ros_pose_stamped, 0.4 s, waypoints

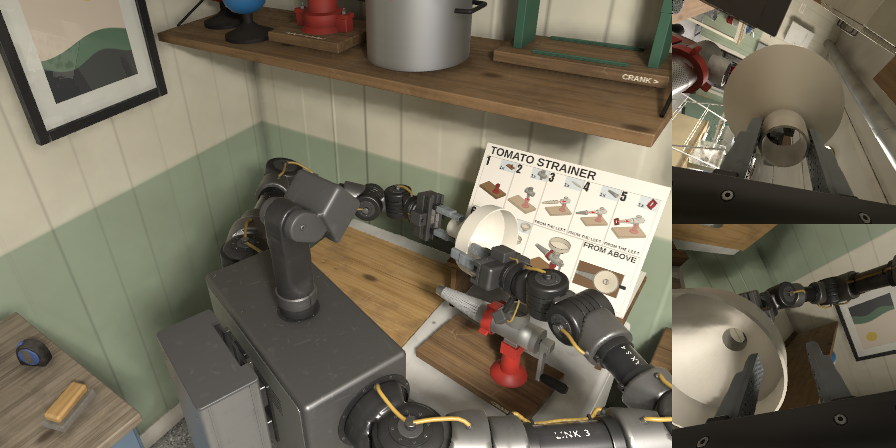R 466 42 347, 2 99 -14, -98 5 21, 45. L 541 147 316, 3 -99 13, 21 13 97, 43. Base. Camera -235 -622 1076, 42 71 -56, 84 -54 -6
right_pose: {position: {x: 0.4662, y: 0.0424, z: 0.3468}, orientation: {x: -0.469, y: 0.591, z: 0.507, w: 0.418}}
right_gripper: {position: 0.0447}
left_pose: {position: {x: 0.5405, y: 0.1467, z: 0.3161}, orientation: {x: 0.655, y: 0.084, z: -0.070, w: 0.748}}
left_gripper: {position: 0.0434}
base: {forward: 0.0000, left: 0.0000, turn_left: 0.000}

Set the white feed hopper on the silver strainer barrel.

right_pose: {position: {x: 0.4660, y: 0.0537, z: 0.3457}, orientation: {x: -0.468, y: 0.591, z: 0.507, w: 0.419}}
left_pose: {position: {x: 0.5404, y: 0.1461, z: 0.3169}, orientation: {x: 0.654, y: 0.084, z: -0.070, w: 0.749}}
left_gripper: {position: 0.0335}
